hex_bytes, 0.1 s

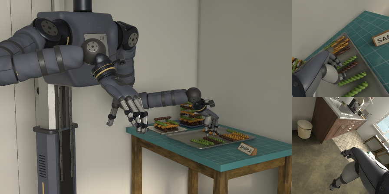R -50 257 1095, 0 100 0, 82 0 -57, 96, tips 15 -12 123, 21 106 124, 4 106 125, -13 107 122, -28 104 102. L 313 496 1934, 0 100 0, -81 0 -59, 10, tips 15 -29 124, 15 -65 126, 7 -43 74, -10 -40 66, -22 -39 59. Base. Camera 541, 0 16 99, 100 0 0

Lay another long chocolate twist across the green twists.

800800800800800800000800800800800800800800800800800800800800800800800800800800800800E51800800800800800800800800800800800800800800800800800800
